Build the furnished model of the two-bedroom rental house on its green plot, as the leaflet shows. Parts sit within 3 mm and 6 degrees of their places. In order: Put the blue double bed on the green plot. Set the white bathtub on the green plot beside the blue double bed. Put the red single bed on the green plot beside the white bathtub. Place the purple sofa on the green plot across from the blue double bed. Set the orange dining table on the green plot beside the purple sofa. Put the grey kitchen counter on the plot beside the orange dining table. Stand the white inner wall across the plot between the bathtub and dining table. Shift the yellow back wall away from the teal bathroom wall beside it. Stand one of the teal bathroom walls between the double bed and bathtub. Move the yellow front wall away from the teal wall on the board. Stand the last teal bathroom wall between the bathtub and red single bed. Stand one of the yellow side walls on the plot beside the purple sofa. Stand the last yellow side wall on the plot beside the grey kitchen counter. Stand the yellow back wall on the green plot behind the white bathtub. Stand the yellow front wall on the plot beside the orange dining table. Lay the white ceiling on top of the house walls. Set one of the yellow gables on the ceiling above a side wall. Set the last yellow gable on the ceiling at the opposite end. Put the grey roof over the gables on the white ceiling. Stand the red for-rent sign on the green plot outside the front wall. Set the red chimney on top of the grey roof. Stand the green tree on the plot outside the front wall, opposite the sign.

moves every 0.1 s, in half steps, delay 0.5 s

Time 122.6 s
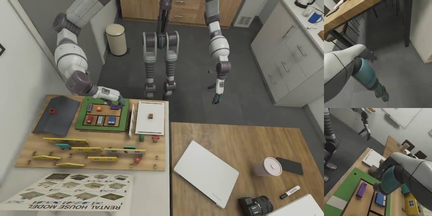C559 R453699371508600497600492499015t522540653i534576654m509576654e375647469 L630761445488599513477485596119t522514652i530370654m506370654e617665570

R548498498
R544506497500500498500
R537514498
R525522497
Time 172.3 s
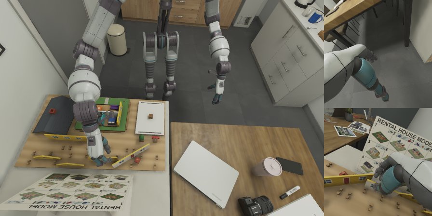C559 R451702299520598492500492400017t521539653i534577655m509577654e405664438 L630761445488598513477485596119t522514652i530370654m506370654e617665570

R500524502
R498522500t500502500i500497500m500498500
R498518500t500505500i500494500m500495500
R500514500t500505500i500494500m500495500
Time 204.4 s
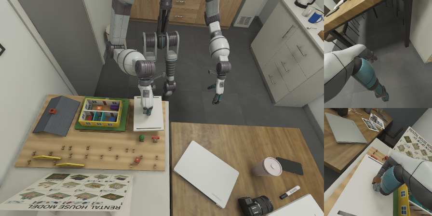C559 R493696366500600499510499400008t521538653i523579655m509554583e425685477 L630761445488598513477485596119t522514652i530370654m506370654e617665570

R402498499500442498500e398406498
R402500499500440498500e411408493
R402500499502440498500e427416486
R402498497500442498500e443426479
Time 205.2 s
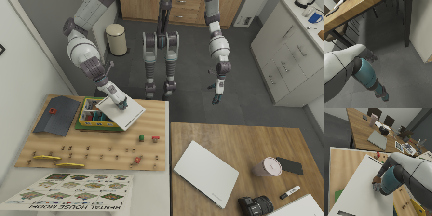C559 R456690365500600499579499438008t521538653i523579655m509555579e379653476 L630761445488598512477485596119t522514652i530370654m506370654e617665570

R467520499502480500500
R485514501
hold
hold
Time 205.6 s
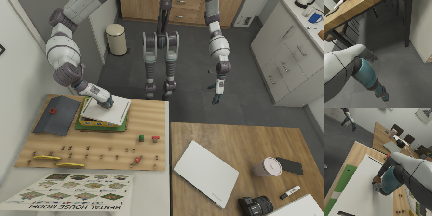C559 R437690365501600498597499476008t521538653i523579655m509555579e370641471 L630761445488599512477485596119t522514652i530370654m506370654e617665570

hold
R500502500
R500506500498500498500
R500508500
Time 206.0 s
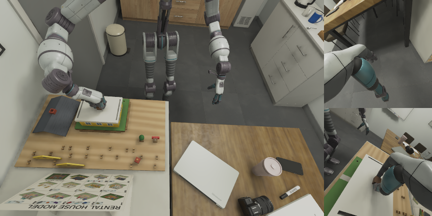C559 R428694365501600499600499493008t521538653i523579655m509555579e369639468 L629761445488598512477485596119t522514652i530370654m506370654e617665570

R500506500500500498500
R500506500
R500508500
R500508500
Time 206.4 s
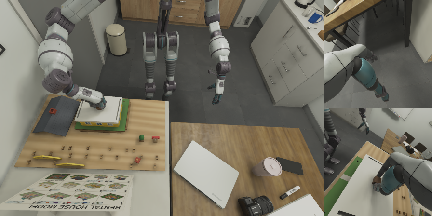C559 R428695365501600500600499493008t521538653i523579655m509555579e369639469 L630761445488599512477485596119t522514652i530370654m506370654e617665570

R500506500
hold
hold
Rt501507498i501492498
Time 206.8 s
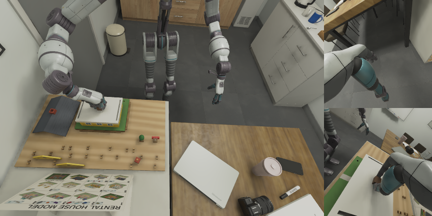C559 R428696365502600499600498493008t521538653i523579655m509555579e369640469 L630761445488599512477485596119t522514652i530370654m506370654e617665570

Rt501500500i500499500
R500500500t500499500i500501500
hold
Rt500499500i500501500
Ri500501500
R500498500t500496500i499504500
R500490500
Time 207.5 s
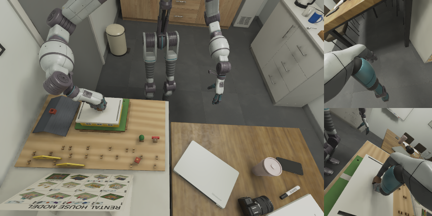C559 R428697365502600499600498493010t521537653i523580655m509555579e370640469 L630761445488598512477485596119t522514652i530370654m506370654e617665570

R500464500m500499504
R500444500m500500507
R500456500m500500507
Rt500499500m500501505
Rm500501505
Rm500500503
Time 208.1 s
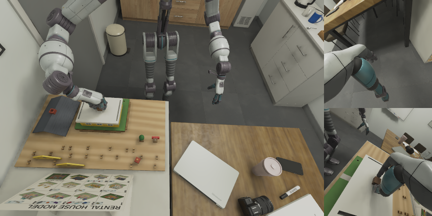C559 R428696365502600499600498493017t521533653i523584655m509555579e369640469 L630761445488598512477485596119t522514652i530370654m506370654e617665570

Rm500498504
Rt500495501i501506501m500500505
Rt500482503i503521503m498505529
Rt501471502i506533501m498532554
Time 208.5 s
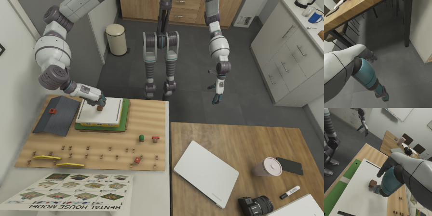C559 R428689365502600499600498493017t521532653i522585655m509555587e367636468 L630761445488598512477485596119t522514652i530370654m506370654e617665570

Rt500463498i506532497m499558553
Rt500473496i504521496m502567530
Rt500484497i506512497m502538509
Rm502521501
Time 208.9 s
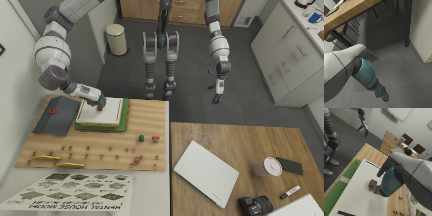C559 R428689365502600499600498493023t521529654i523589656m509554594e367637468 L630761445488599512477485596119t522514652i530370654m506370654e617665570

hold
hold
R497492495500504500500t500502501i500498501m500498500
R494486488500508500500t500505501i500495501m500494499
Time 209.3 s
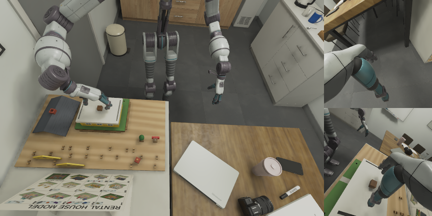C559 R428689365502600499600498493112t521490653i530627654m508618655e367637468 L630761445488599512477485596119t522514652i530370654m506370654e617665570

R488486473500514500500t500508502i500492501m500491500
R482490459500522498500t500510501i500491500m500490500
R480494451498528498500t500511500i500491499m500489500
R481500449498530500500t500508500i500491500m500489500
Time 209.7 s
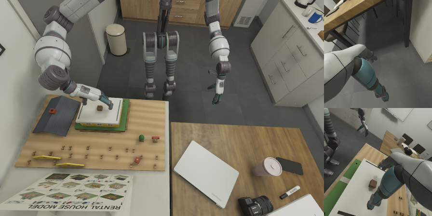C559 R428688365502600499600498492119t521486652i534629654m509629655e367636468 L630761445488598512477485596119t522514652i530370654m506370654e617665570

R481502449498530500500i500490500m500490500
R479502448498530500500t500503498i500490500m500490500
R479502448498530500500t500506499i500489500m500489500
R479502448498530500500t500509500i500490500m500489500
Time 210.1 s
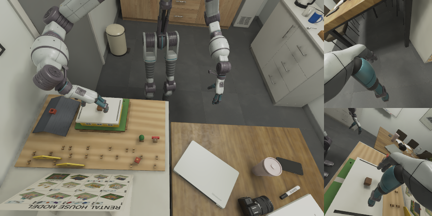C559 R425686357503600499597497477098t521498655i534617655m509617654e368637466 L630761445488598512477485596119t522514652i530370654m506370654e617665570

R481500449498530500500t500510500i500489500m500489500
R479502448498530500500t500511500i500489500m500489500
R479502448498530500500t500511500i500489500m500490500
R479502448498532500500t500511500i500489500m500490500
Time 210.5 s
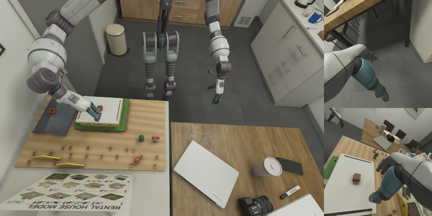C559 R421686347504600499591496459081t521504653i534606654m509605654e370638464 L630761445488599512477485596119t522514652i530370654m506370654e617665570

R481500449496532501500t500510500i500490500m500490500
R481502449496530501500t500510500i500495500m500495500
R481502449498530500500t500510500i500495500m500495500
R479502448498530500500t500511500i500495500
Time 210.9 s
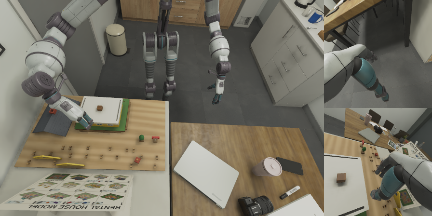C559 R417686336504600498580495440054t521517653i534592655m509590655e372640460 L630761445488599512477485596119t522514652i530370654m506370654e617665570

R479502448498530502500t500501500i500498500
R481502449498530502500t500505499i500495499m500495499
R479500448496532501500t500502500i500499500m500499500
R479500448496530501500t500502500i500499500m500499500
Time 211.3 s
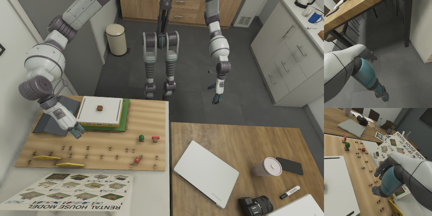C559 R412687324504600496562494422029t521531653i534580655m509580655e375643455 L630761445488599512477485596119t522514652i530370654m506370654e617665570

R481502449498530502500t500507498i499497499m500498499
R481502447498530502500t500502500i500501500m500501500
R479500446498532502500
R481502449498530502500
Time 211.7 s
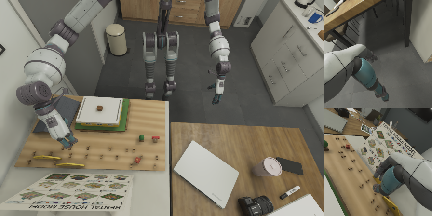C559 R408687314504600495545493411018t522536653i534576654m509575654e377644451 L630761445488599513477485596119t522514652i530370654m506370654e617665570

R482506451498530502500
R482514453498528502500
R487544464498520502500
R492570480497512503500
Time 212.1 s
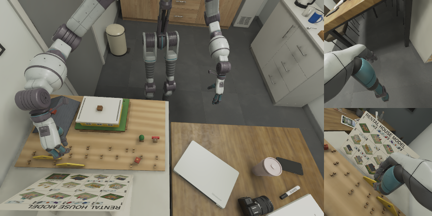C559 R403687303502600493524492403014t522540652i533575654m509575654e382646444 L630761445488599513477485596119t522514652i530370654m506370654e617665570

R496574491
R498556498500502502500
R500532502
hold
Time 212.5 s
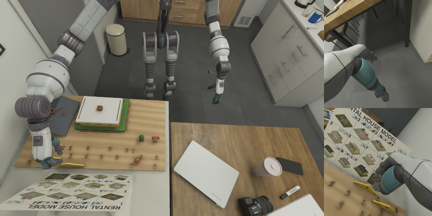C559 R399690293501600492504492400017t521539653i534577654m509576654e389649436 L630761445488599512477485596119t522514652i530370654m506370654e617665570

hold
R500500500
R500502500
R500510500
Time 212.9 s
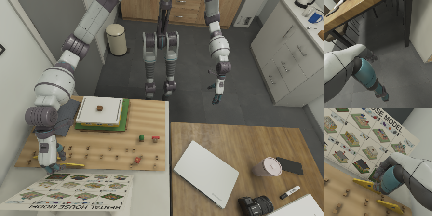C559 R398703291500600492500492400017t521539653i534577654m509576654e394653435 L629761445488599512477485596119t522514652i530370654m506370654e617665570

R500520500
R500530500
R502534498
R502538500
R500536500t500501500i500499500m500499500
